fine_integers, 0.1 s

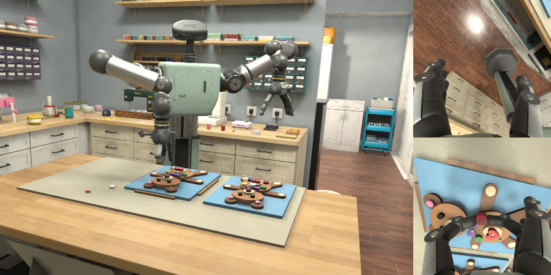R 503 -230 942, 0 0 -100, -92 40 0, 15, tips 0 -18 128, 23 82 144, 0 15 129, -23 82 144. L 373 351 1133, 0 0 -100, 0 -100 0, 126, tips 0 76 145, 23 -74 147, 0 -74 147, -23 -74 147. Base. Camera 1846 -493 1324, -93 31 -19, 31 95 4
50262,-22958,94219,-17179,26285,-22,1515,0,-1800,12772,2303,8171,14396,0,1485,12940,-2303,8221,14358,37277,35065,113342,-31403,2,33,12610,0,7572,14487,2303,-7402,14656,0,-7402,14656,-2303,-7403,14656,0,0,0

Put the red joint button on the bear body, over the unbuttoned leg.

50418,-17212,94090,-17042,26298,58,51,0,-1059,12371,2303,8220,14372,0,185,12278,-2303,8184,14377,37276,35077,113316,-31414,-1,35,12610,0,7573,14487,2303,-7402,14656,0,-7402,14656,-2303,-7402,14656,6,2,2
